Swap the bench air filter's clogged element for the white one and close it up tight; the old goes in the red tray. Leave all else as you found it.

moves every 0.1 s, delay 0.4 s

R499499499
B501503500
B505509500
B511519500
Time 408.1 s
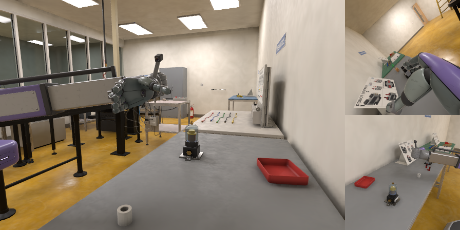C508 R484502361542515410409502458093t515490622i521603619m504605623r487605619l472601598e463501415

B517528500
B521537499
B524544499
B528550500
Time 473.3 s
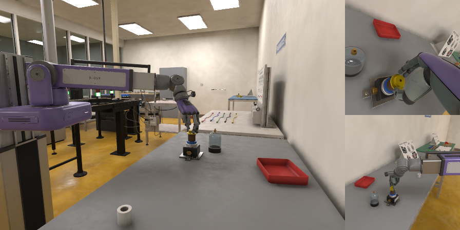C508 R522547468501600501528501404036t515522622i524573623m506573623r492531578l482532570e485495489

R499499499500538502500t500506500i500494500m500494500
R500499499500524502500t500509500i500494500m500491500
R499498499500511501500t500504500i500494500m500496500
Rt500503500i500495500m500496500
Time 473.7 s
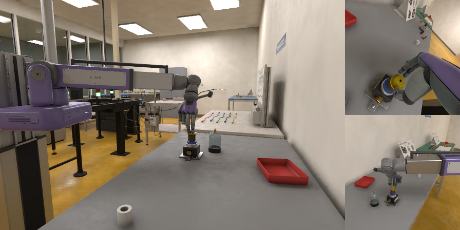C508 R522547469501600500457501410035t515522622i524573623m506573623r492531578l482532570e505495491

R499499499t502513496i499492499m500494498r500500498l501500499
R499499499500494500500t504529488i498485496m499485494r500499496l501499497
R499499499500484500500t504532485i497484495m499485493l502499496
R499499499500470500500t504532486i497483495m499484493r500499496l502499496
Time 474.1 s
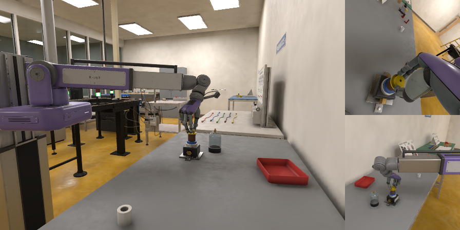C508 R522547469500600500438500421024t515527622i524566623m506567623r492531578l482532570e511495489

R499499499500456500500t504530486r500499496l502500496
R499499499500445500500t505533484i497481494m500483493r500499496l501499496
R499499499500441499500t505535483i497480494r500499496l501499496
R499499499500441499500t505535482m499482492r500499496l501499496
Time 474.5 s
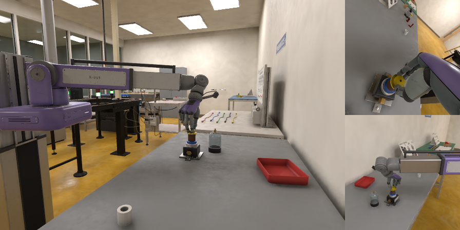C508 R522547469500600500456500410019t515530621i524564623m506564622r492530575l483531566e506495491

R499499499500440499500t504532485i498482495m499483493r500499496
R499499499500440499500t504528488i498485496m499486494r500499496l500500498
R498499499501441499500t503522492i498488497m500490496r500499496l500500498
R499499499501441499500t503517494i498492498m500492497r500499496
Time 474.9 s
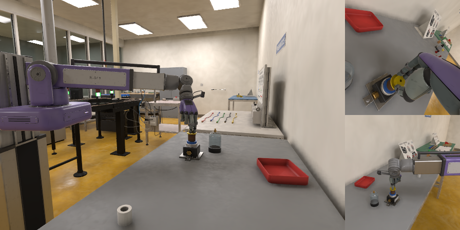C508 R522547469499600500531501405019t514530622i523564623m506564622r492529570l484530561e486495489

R499499499501442499500t502513496i498493498m500494498r500500496l500501499
R499499499501443499500t501509498i499494499m501496499l500501499
R499499499501442499500t501513496i499492499m500493498
R499499499502441499500t502521492i498487497m500489496r499501498l501501501
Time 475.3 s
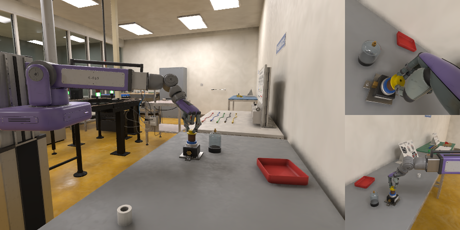C508 R522547469498600500590502457020t515530622i524564623m506565623r492528567l483530558e471494476

R499499499502440499500t503525490i498485496m499487494
R500499499502440500500t503523491i498487497m500488495l501500501
R500499499502441500500
R500499499502440501500t504524490i498487496m500488495
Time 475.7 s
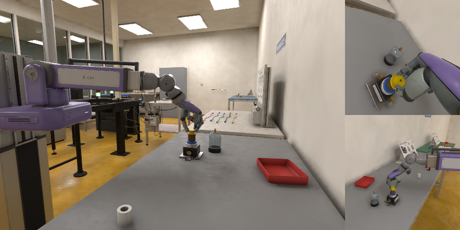C508 R522547469499600499594501534020t514530622i524564623m506565623r492528565l483531557e473494459

R499499499501440501500t504523491i498488497
R499499499501439501500t503521492i498489497m499489496
R499499500501440501500t503524490i497487496m499488495
R500499500501445501500r500500498
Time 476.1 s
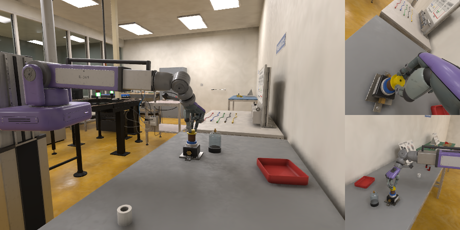C508 R522547468501600499540501592019t514530622i524564623m507565623r492529565l483531557e489495447

R500499500500459501500m500488495
R499499500500474501500t504527488i497485496m500487494
R499499500500488501500t504529487i497484496m500486494
Rt503527488l501500500
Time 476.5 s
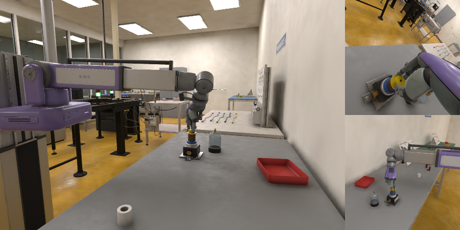C508 R522547468501600500462500592019t515530622i524564623m505564623r492529565l483531557e511495448

Rt502520492i499488497m500491496
Rt502518493i499489497m500491497
Rt501517494i499490498m500492498
Ri498491498l500500501
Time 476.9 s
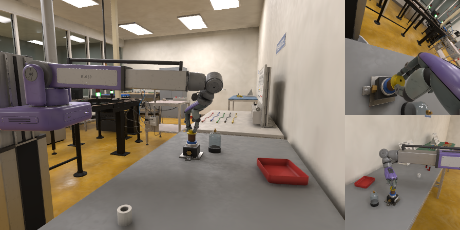C508 R522547468500600500441500581019t515530622i523564623m506564622r492529564l483531557e516495451

Rm500492497
Rt501517494
Rt501515495i499492498m501494497
Ri499493498
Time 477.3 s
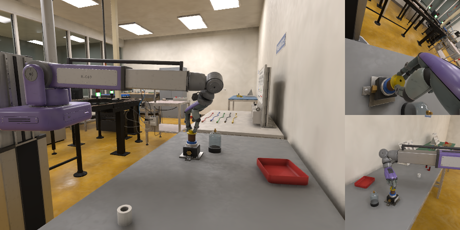C508 R522546468500600500441500581020t515529622i524564623m506564623r492529564l483531556e516495451

hold
Rt501518494i498491498m500492497
Ri498490498
Rt500508498i499496499m500496499r500500499
Rt500499500i501500500m500501500r499500500
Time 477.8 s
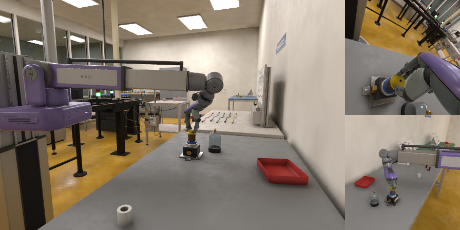C508 R522547468500600500441500581020t515529622i524564623m507565623r492529564l483531557e516495451

Ri500501500r499500500
Rt500499500i500501500m500501500r500500499
R499499500500504500500i500501500m500501500r500500499
R499499500500511500500t500498500i500503500m500503500
R499500500500526500500t500494500i500507500m500506500r500500503l500500502
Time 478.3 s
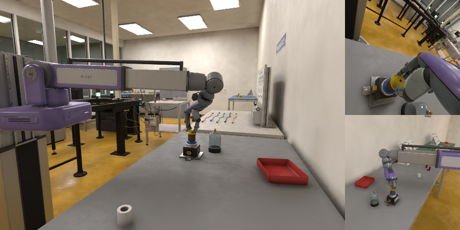C508 R522546469500600500441500581023t515527622i525565623m507566623r492529564l483531557e516495451

R498500499500542500500t501493500m500506500l500500506
R498499499500552500500t501496500r499501509l500499508
R498498499501556500500t500499500l500501509
R499499499501556499500t500501500l500501504
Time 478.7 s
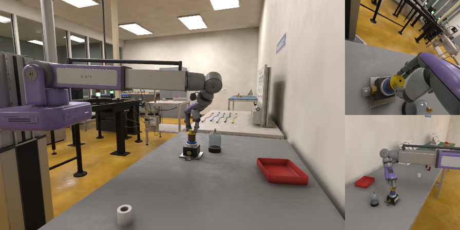C508 R522547469500600500455500589029t514525622i524568623m507569623r492529565l482531557e513495449

R499499499500556499500r500501503l501501503
R498499500500556499500r500501503l500501502
R498499500500556499500r500501503
R498499500499555499500l500501502
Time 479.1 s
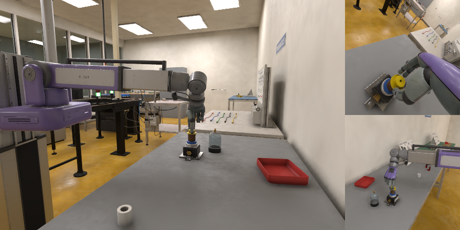C508 R522547469499600500526500596037t515521622i524573623m507573623r491530574l482531566e494495446

R499499499499555499500r500501502l500501503
R499499500499555499500
R499499500499556499500
R499498501499555499500
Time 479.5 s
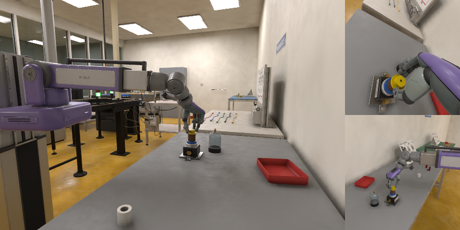C508 R522547468498600500586501551036t515522622i524573623m507573623r491531577l482532568e476495454

R500498500498555499500
R500499500498556499500
R500499499498556499500
R500499499498555500500
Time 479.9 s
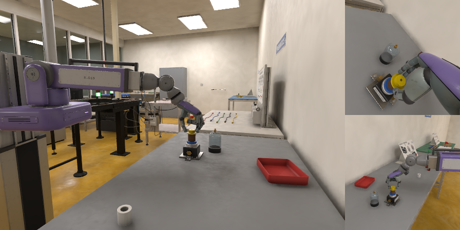C508 R522547469498600502598502479036t515522622i524573623m507573623r491531578l482532570e469494470

R500499499499556501500
R500499500499556501500
R500499499499555501500
R500499499499556501500
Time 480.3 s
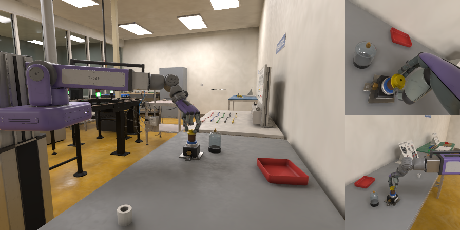C508 R522547469500600501556501417036t515522622i524573623m507573623r491531578l482532570e478495485

R500499499499555501500t500501500i500498500m500499500
R500499499499546502500t500505500i500494500m500495500
R499499499500533502500
R499499499500518501500t500505500i499494500m500495500
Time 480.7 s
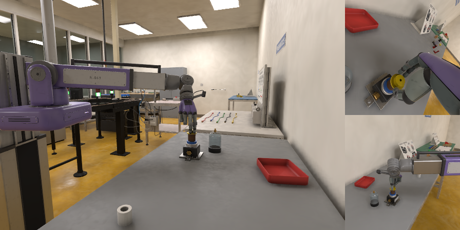C508 R522547469501600501484501401036t515522622i524573623m507573623r491531578l482532570e497495492

Rt500504500i499495500m500495500
Rt500504500m500495500
R499499499501499501500t500504500i500498500m499500500
R499499500501490501500t501513496i499491498m499493497r500499498l501500500
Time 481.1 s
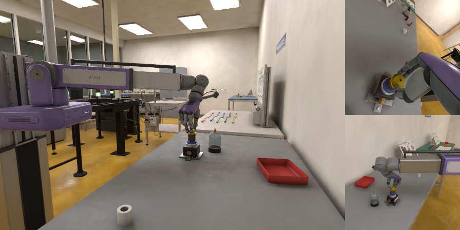C508 R522547469501600500440500420026t515526622i524567623m507568623r491531578l482532570e510495490

R499499500500479500500t503529487i498482495m499484493r500499496l501499497
R499499499500464499500t505538479i497476492m499480490l502499496
R499499499500451499500t504535482i497477493m499483492r500499496
R499498499500443499500m500482492r500499496l502500496
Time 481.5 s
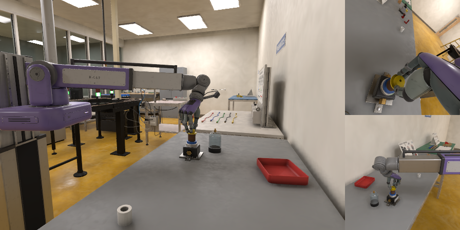C508 R522547469499600500442500418022t515529622i524566623m506566623r491531578l482532570e510495490

R499498499500440500500t504533483i495480494m501483493r500499496l501499496
R499499499500440499500t504530486i495482495m501485494r500499496l501499496
R499499499500440499500t504523490i495486496m499488495r500499496l501499496
R499499500500441499500t504517494i496491498m499492497r500499496l501500496
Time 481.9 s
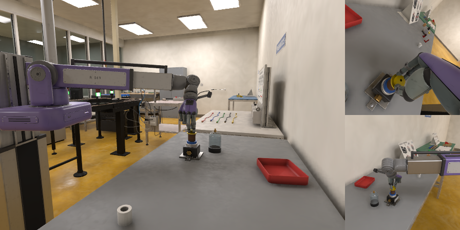C508 R522547469500600501499501400017t515531622i526563623m505564622r492530574l483531565e494495492

R499499500501441499500t503512496i497493498m499495498r500499496
R498499499501442499500t503509497i498495499m500497499r500499496l500500498
R498499499501443499500t502506498i499495499m500498499r500500496l500501499
R499499499501443499500t502509497i499493498m501497499l500501501
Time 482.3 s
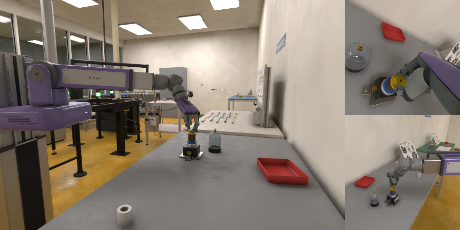C508 R522547469498600500573501431019t515530622i525563623m506564622r492529570l484530560e475494482

R499499499502442499500t502515495i498489498m500493498
R499499499502441499500t503524491i497484496m500488496r500501498
R499499500502440500500t504533484i496479494m499483493l500500501
R499499500502440500500r500500497
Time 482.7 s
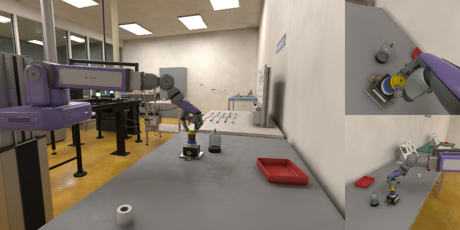C508 R522547469499600499600501504020t516529622i524565623m506565622r492528566l484531557e470494466

R499499500502440501500t503530486i497482494m500487494l500500499
R499499499501440501500t503527488i498484495m501489495
R500499499501440501500t502524490i499486496m501491496
R499499500501440501500t501520492i499487497m501492497r499500498
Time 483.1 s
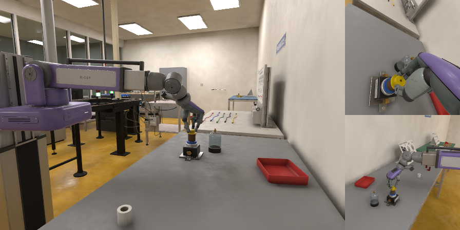C508 R522547469500600499567501575018t516530622i523563623m505563622r492529566l483531558e481494450

R499499500501440502500t501517494i498489498m500494498
R499498500501450502500t501516495
R499498500500465502500t501514495i498492498m500495498
R499499500500481501500
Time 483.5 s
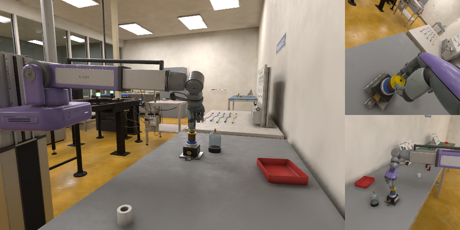C508 R522547468501600499491501600019t516530622i524564623m506564622r492529564l483531557e503495446

R499499500500491501500t501516494
Rt501520493i498489498m500493498
Rt502525490i498487496m500491496
Rt502527489i498485496m500490496
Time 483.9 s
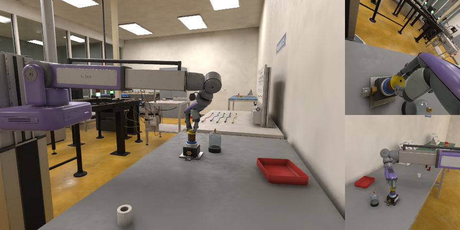C508 R522547469501600500443500582020t516529622i524563623m506564622r492529564l483531557e516495451

Rt501518494i498490498m500493498r500500499
R499499500500501500500t500504499i499498500m500499500r500500499
Rt500499500i499501500m500501500r499500500
Rt500499500r499500500
R499499499500502500500t500499500i500501500m500501500r499500500
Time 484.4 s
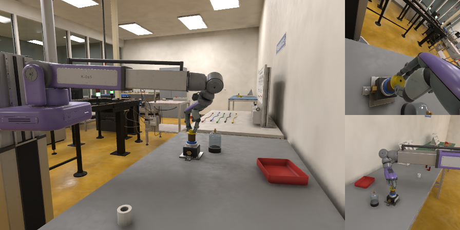C508 R522547469500600500441500580019t516529622i525563623m506563622r492529564l483531557e516495451

R499499499500507500500i500501500m500502500r500500499
R499499499500516500500t500497500i500504500m500504500
R499499500500532500500t500493500i500513500m500509500r500500503l500500505
R499499499500547500500t500494500i500510499m500507500r500501507l500500506
